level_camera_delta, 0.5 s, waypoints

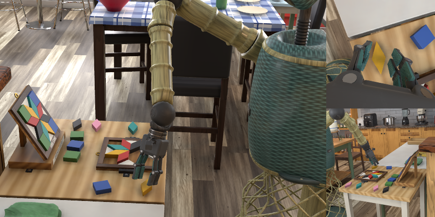R -28 969 1499, -23 92 -32, -81 0 58, 53. Camera 1021, 1 42 91, 100 -3 0

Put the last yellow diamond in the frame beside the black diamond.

R498514497500500500500
